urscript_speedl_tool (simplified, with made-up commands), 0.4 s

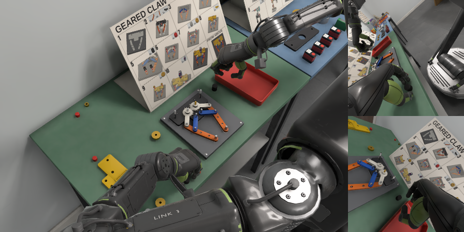R 174 838 737, 1 100 -1, -96 1 27, 12, tips 17 28 106, 17 66 108, 7 44 74, -10 40 66, -21 39 60. L 40 897 406, 1 100 -1, -71 0 -71, 25, tips 15 -26 125, 23 -67 125, 6 -67 125, -10 -40 66, -21 -39 60. Base. Camera 915, 0 82 57, 100 0 0

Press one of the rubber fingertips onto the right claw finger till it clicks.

right: speedl(in_tool([0.000, 0.000, 0.000, 0.00, 0.00, 0.00]), a=5)
right: rq_move(111)
right: set_thumb([0.003, -0.069, 0.045])
right: set_index([0.004, 0.075, 0.043])
right: set_middle([-0.006, 0.064, 0.107])
right: set_ring([0.000, 0.000, 0.000])
right: set_little([0.000, 0.000, 0.000])
left: speedl(in_tool([0.001, 0.001, 0.000, 0.00, 0.00, 0.00]), a=5)
left: rq_move(187)
left: set_thumb([0.000, 0.000, 0.000])
left: set_index([0.000, 0.000, 0.000])
left: set_middle([0.000, 0.000, 0.000])
left: set_ring([0.000, 0.000, 0.000])
left: set_little([0.000, 0.000, 0.000])
set_base([0.000, 0.000, 0.000])
